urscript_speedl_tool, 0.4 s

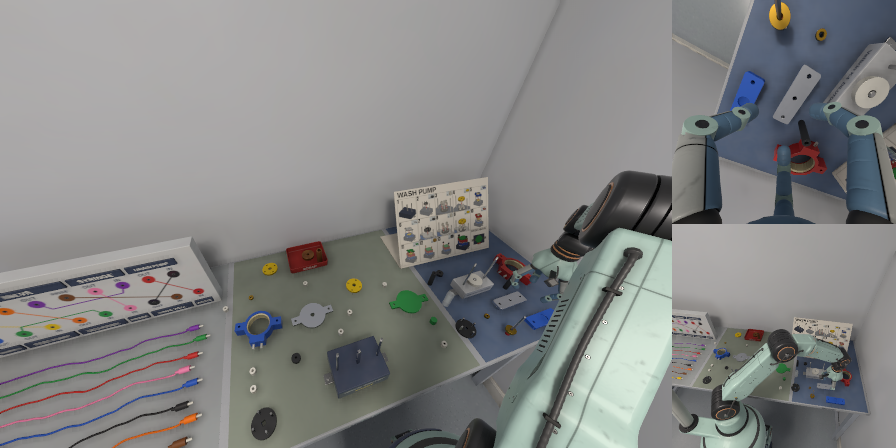R 602 590 405, -1 100 0, -30 0 95, 65, tips 0 -41 147, 35 20 147, -35 20 147. Base. Camera 700, 0 64 77, 100 0 0

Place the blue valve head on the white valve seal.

speedl(in_tool([-0.092, -0.112, 0.140, 0.00, 0.01, -0.01]), a=5)
rq_move(138)
set_thumb([0.000, 0.000, 0.000])
set_index([0.000, 0.000, 0.000])
set_middle([0.000, 0.000, 0.000])
set_base([0.000, 0.000, 0.000])
